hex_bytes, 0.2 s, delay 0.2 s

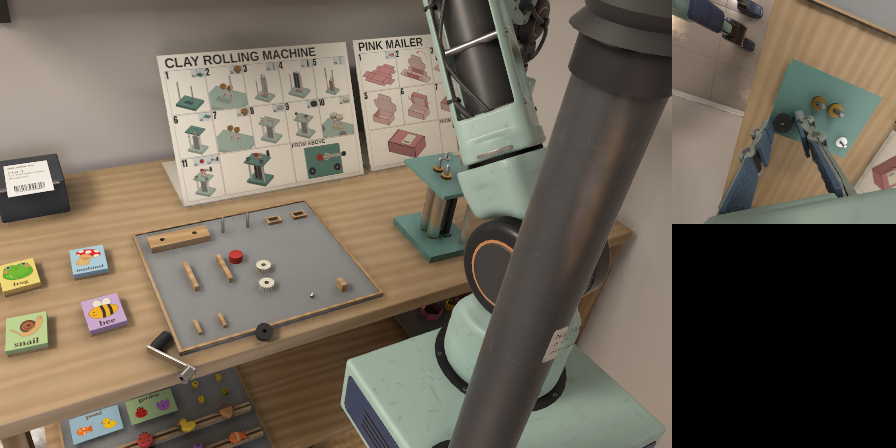R 311 522 948, 0 100 0, -88 0 47, 34. Base. Camera 698, 5 57 82, 100 -9 0

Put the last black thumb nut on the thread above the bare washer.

92C84E76D7FE7FA589B04800800800
